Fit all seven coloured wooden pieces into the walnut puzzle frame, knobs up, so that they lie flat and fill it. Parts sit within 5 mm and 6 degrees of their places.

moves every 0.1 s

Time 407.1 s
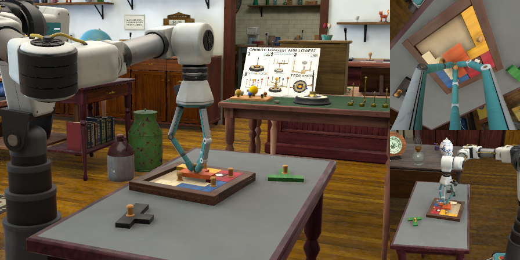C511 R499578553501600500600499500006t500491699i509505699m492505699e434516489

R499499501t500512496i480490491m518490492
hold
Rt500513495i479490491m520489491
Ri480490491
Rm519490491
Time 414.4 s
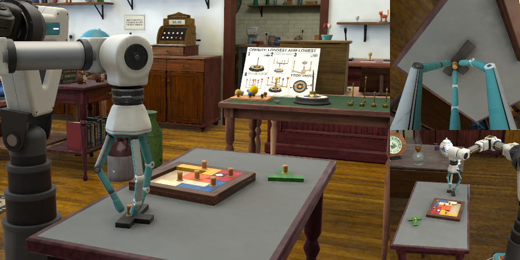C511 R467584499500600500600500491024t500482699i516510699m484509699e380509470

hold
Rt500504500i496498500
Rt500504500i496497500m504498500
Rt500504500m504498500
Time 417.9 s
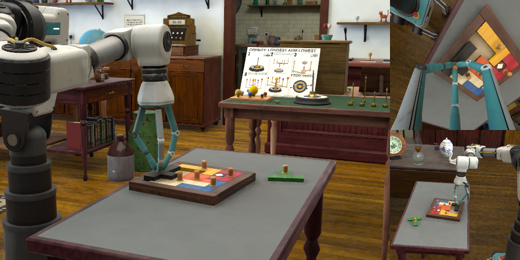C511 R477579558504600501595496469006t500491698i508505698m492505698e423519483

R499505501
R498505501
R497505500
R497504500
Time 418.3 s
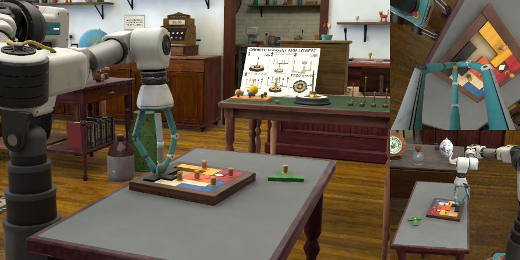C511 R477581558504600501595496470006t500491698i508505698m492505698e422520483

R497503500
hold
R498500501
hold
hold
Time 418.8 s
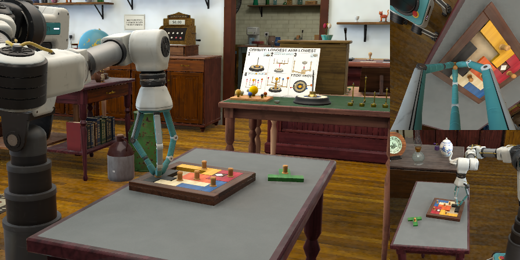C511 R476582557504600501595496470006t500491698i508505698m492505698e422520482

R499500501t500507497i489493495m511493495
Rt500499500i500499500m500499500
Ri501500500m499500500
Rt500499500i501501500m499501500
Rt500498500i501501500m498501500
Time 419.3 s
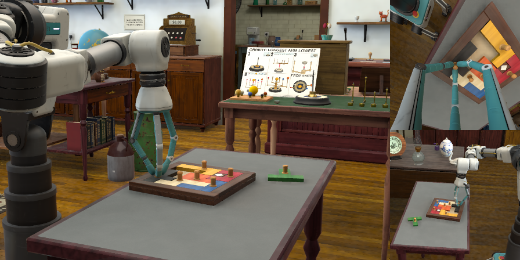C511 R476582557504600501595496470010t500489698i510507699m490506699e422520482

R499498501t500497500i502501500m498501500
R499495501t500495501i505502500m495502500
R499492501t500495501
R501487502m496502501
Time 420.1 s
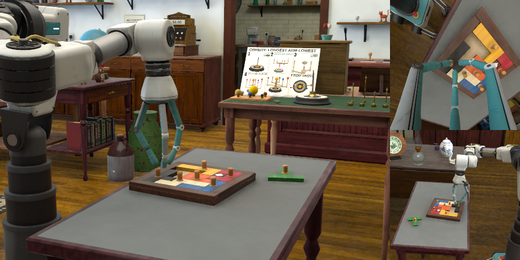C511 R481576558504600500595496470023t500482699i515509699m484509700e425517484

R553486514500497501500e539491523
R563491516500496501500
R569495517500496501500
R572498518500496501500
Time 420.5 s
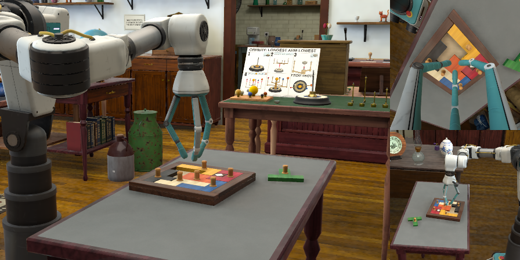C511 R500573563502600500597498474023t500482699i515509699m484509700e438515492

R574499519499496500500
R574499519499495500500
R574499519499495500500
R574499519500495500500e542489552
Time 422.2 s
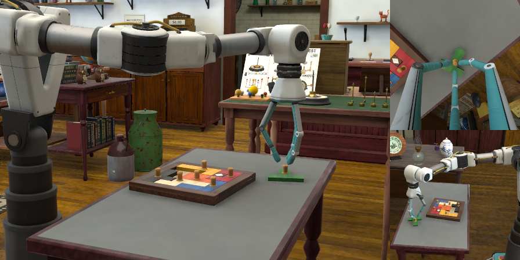C511 R555579577500600500599500485023t500482699i515509699m484509700e470510541

R499508502
R498513502
R498515502
R498512502
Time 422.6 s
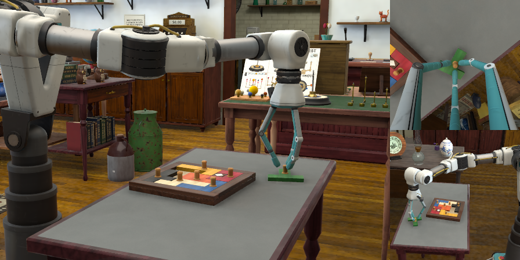C511 R555583577500600500599500485023t500482699i515509699m484509700e470512541

R499509501
hold
hold
hold
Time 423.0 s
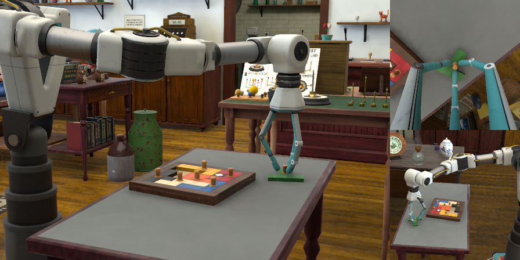C511 R555585577500600500599500485023t500482699i515509699m484509700e470513542

hold
Rt500502501i499499501m503499500
R499500501t500504501i497498501m505497500
Rt500505500i496498500
Rt500506500i495497500m504497500
Rt500503499i497498499m502499499
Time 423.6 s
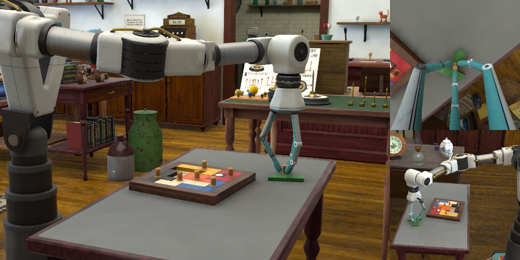C511 R555585577500600500599500485013t500488700i512507700m489506700e470513542

R498498501500499499500t500508497i490494496m510494496
R495496501500496499500t500502499i498499499m502499499
R492492500500492500500t500508497i490494496m510494496
R485486499500483500500t500515495i481489492m519490492e495493483
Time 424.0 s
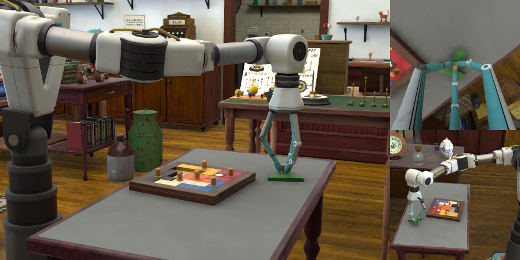C511 R554584577500600500599500488008t500490699i510505699m491505699e470513540

R478480498500475500500t500519493i476487489m524487489
R471475497500466500500m523487489
R465473495500459500500m523486489
R462473495500454501500t500516494
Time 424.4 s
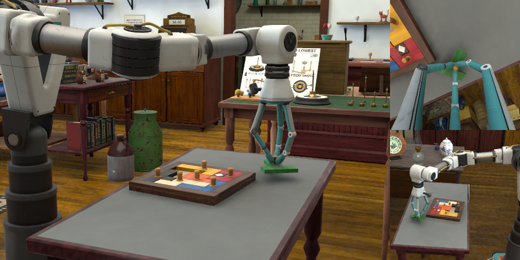C511 R549579576501600500599499513006t500492698i509505699m491505699e467511530

R459475495500451501500m524486489
R458480495500450501500e483492465
R458486495500450501500e482494466
R458492495500450501500e481496468
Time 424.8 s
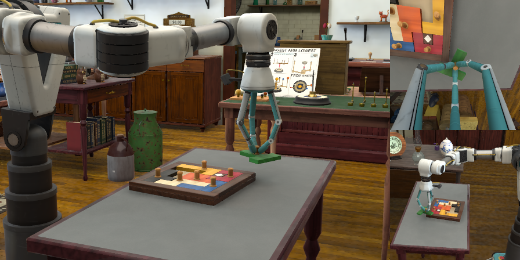C511 R537572574501600500580499560006t500492698i509505699m491505699e461508519

R458496495500450501500e481499470
R458498495500450501500e480501471
R458499495500450501500i476488489e480501473
R458499495500450501500e479501474
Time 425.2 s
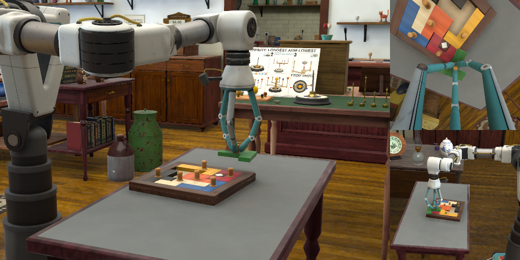C511 R522571572500600500532500595006t500492698i509505699m491505699e455508509

R458499495501450501500e479501475
R458499495501449501500e478501475
R458499495501449500500
R459499495500449500500
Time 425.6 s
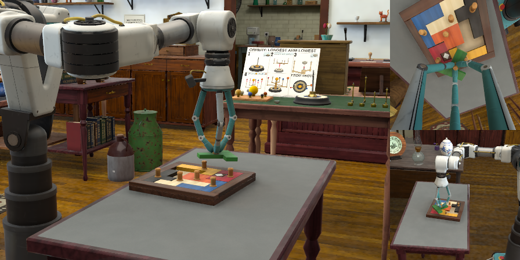C511 R510571570500600501479499598006t500492698i509505699m491505699e449508501

R459499495500450500500i476489489m524486488
R460500495500452500500
R463502495500456500500
R468506496500462500500
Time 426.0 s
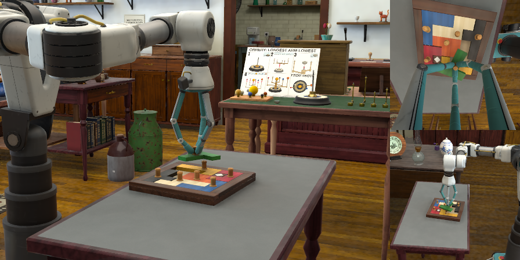C511 R499571568500600501438499578006t500492698i508505699m491505699e442509495

R474510497500469500500
R482514499500478501500
R489516500500487501500
R495515501
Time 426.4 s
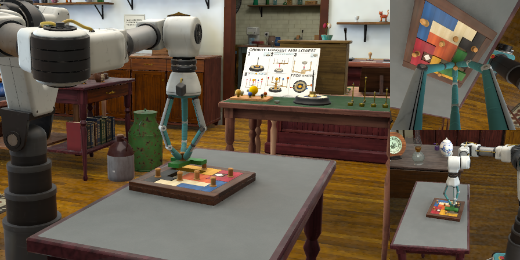C511 R491575566499600501415499553006t500492698i508505699m491505699e439511492

R498511501
R499507501
hold
hold
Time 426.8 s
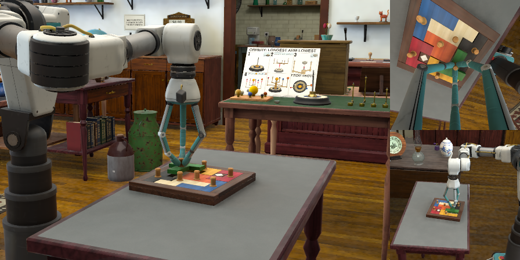C511 R491578566499600501414498551006t500492698i508505699m491505699e438513492

Rt500515494i475489489m525487488
hold
hold
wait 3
R500500500502503500500
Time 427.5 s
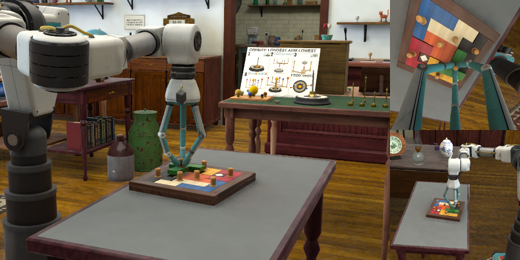C511 R491579566499600501414498552006t500492698i508506699m491505699e438513492

R500501499503505500500
R500502499503505500500
R500503500
R500503501
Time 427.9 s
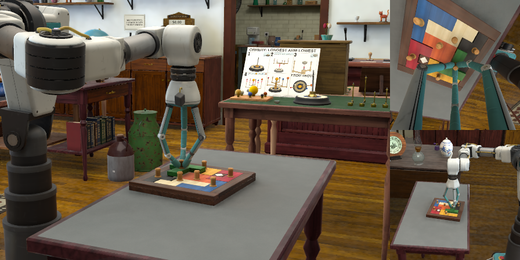C511 R491579566499600504417497555006t500492698i508506699m491505699e436514491

R499504502
R498505501
R497505501e496500497
R497504500i476488489m526487487
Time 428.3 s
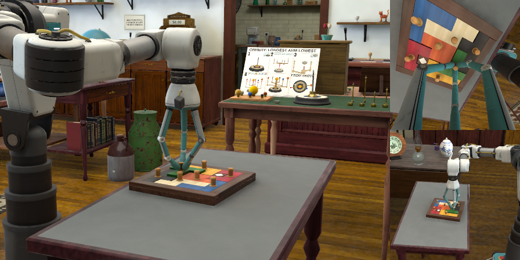C511 R491581566499600504417497556006t500492698i508506699m491505699e436514490

R498503500
hold
hold
R498500501
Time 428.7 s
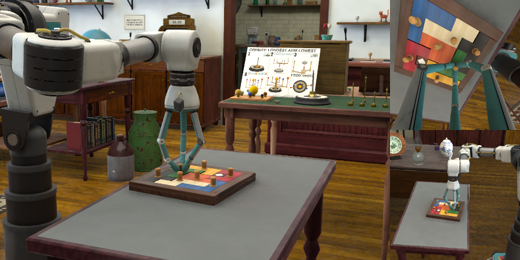C511 R490582566499600504417497555006t500492698i508506699m491505699e436514490

hold
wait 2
Rt500507498i488494496m513494495
R499500501t500501500i500500501m500500501
Rt500499500i501501500m499500500
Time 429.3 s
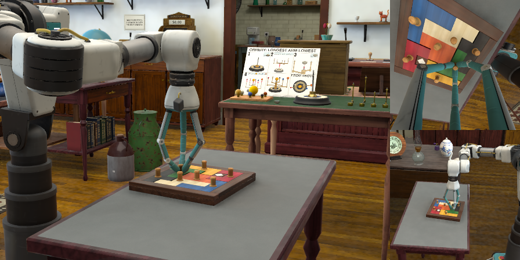C511 R490582566499600504417497556007t500491699i509506699m490506699e436514490

Rt500499500i501501500m499501500
Rt500498499i501501499m499501499
R499498501t500498499i502501499m499501499
R499495501t500493500i505502500m496503500
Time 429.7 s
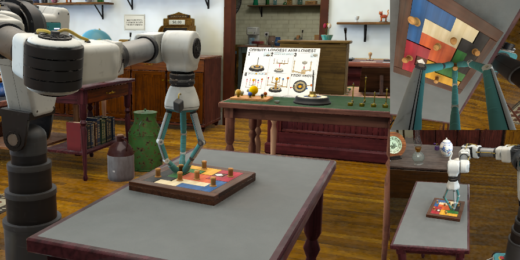C511 R490582566499600504417497555012t500489698i510507699m488507699e436514490

R499491501t500494501
R500485501500500499500i504502501
R501479501500500498500t500498501
R505472501499500494500
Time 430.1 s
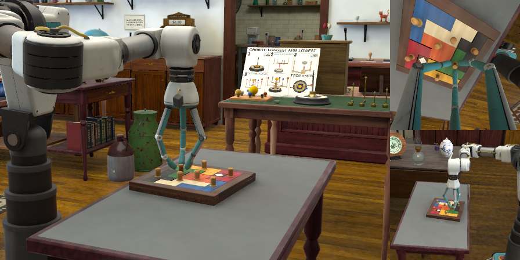C511 R490580566499600504417497555022t500483699i515509699m485509699e436513490

R509466501499500489500m499500500
R514463501499501482500
R518461501498501477500
R521461501498501474500
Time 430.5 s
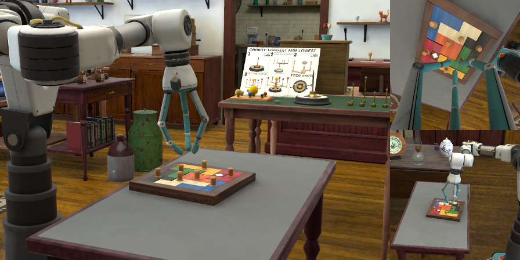C511 R494570566511599504417507556024t500482699i515509699m484509699e434509488

R523461502498500472500
R523462502498500471500
R523463502498500471500
R523467501498501472500
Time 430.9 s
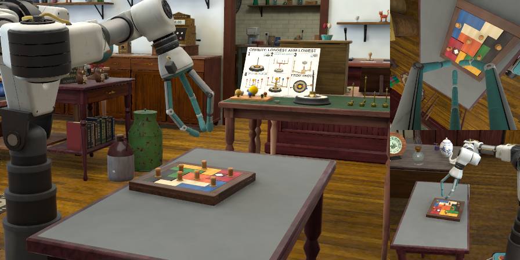C511 R504557566543590501425535556024t500482699i515509699m484509699e431508486

R522471501498501474500
R518478501499501479500
R513484502499500484500
R508490502499500490500
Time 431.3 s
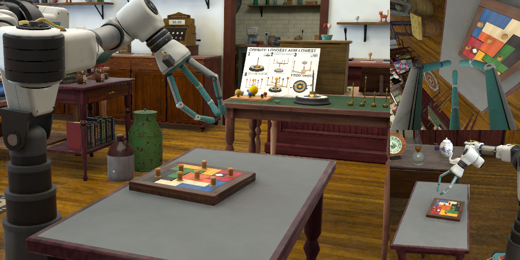C511 R511549566562579500435551556024t500482699i515509699m484509699e429510485

hold
hold
hold
hold
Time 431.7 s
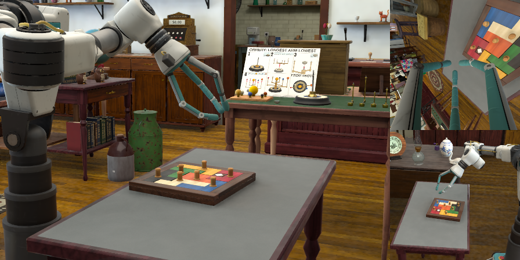C511 R513547566567574500438556556024t500482699i515509699m484509699e429511485

hold
hold
hold
hold
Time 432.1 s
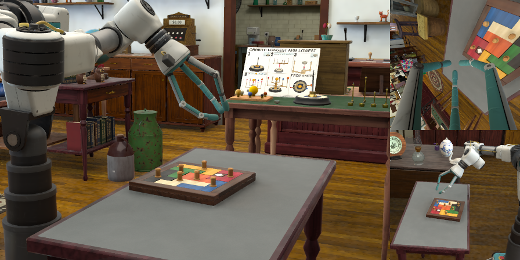C511 R513547566567574500438556556024t500482699i515509699m484509699e429511485

hold
hold
hold
hold
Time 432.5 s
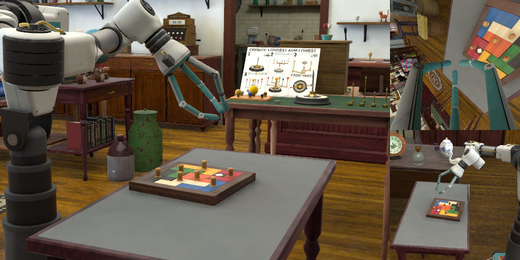C511 R513547566567574500438556556024t500482699i515509699m484509699e429511485

done
